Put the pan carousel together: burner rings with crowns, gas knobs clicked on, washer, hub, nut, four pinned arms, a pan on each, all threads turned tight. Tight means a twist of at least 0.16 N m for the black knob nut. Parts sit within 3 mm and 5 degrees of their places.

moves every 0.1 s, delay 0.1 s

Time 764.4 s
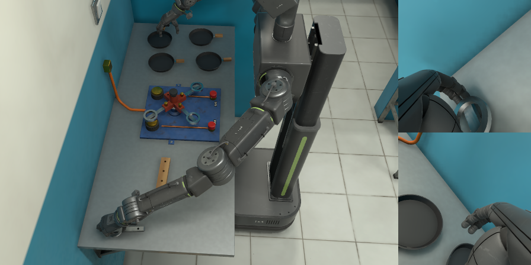C553 R466789614500600500402500479068t513499605i520580605m505580605r492534555l482533550e558726638 L428815381500600500600500503053t512495604i520430606m505429606r492466555l482467550e516743401

Lt502473496i499510499m500511497
Lt502471495i499511499m500512497r500500497
L502495502t502471495i499514499m500514497l501500498
L502483505t502471494i499514498m500515496r500500498
L504475515500502501500r500500498l500500498
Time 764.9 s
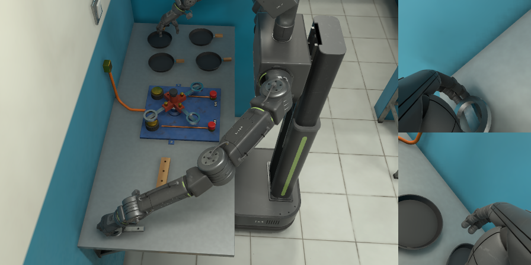C553 R466789614500600500402500479068t513499605i520580605m505580605r492534555l482533550e558726638 L428815381500600500600500503050t513492605i520430606m505429605r492466552l483467547e516742400

L508475530500505500500m499515497r500500498l500500498
L512478546500508500500e512475487
L514482556500510499500r500500498l500500498e509475491
L515483562500511499500
L515484564500512499500
